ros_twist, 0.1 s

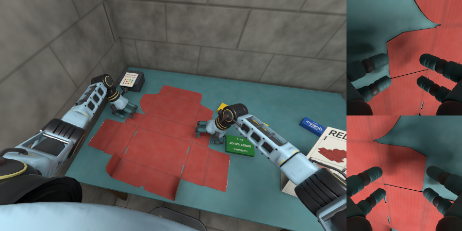R 503 -16 829, 0 32 -95, -2 -95 -32, 57, tips 19 -36 119, 19 37 119, -19 37 119, -19 -36 119. L 508 383 821, -1 -36 -93, -1 -93 36, 36, tips 19 26 111, 19 -26 111, -19 -26 110, -19 26 111. Base. Head 17 54. Camera 124 24 1474, 56 18 -81, 30 -95 0

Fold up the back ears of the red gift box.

right_twist: {linear: {x: 0.007, y: 0.035, z: -0.041}, angular: {x: 0.00, y: 0.00, z: 0.00}}
right_gripper: {position: 0.057}
right_thumb: {thumb_x: 0.000, thumb_y: 0.000, thumb_z: 0.000}
right_index: {index_x: 0.000, index_y: 0.000, index_z: 0.000}
right_middle: {middle_x: 0.000, middle_y: 0.000, middle_z: 0.000}
right_ring: {ring_x: 0.000, ring_y: 0.000, ring_z: 0.000}
left_twist: {linear: {x: 0.005, y: -0.025, z: -0.036}, angular: {x: 0.00, y: 0.00, z: 0.00}}
left_gripper: {position: 0.036}
left_thumb: {thumb_x: 0.000, thumb_y: 0.000, thumb_z: 0.000}
left_index: {index_x: 0.000, index_y: 0.000, index_z: 0.000}
left_middle: {middle_x: 0.000, middle_y: 0.000, middle_z: 0.000}
left_ring: {ring_x: 0.000, ring_y: 0.000, ring_z: 0.000}
cmd_vel: {linear: {x: 0.000, y: 0.000}, angular: {z: 0.00}}
head: {pan: 0.00, tilt: 0.00}
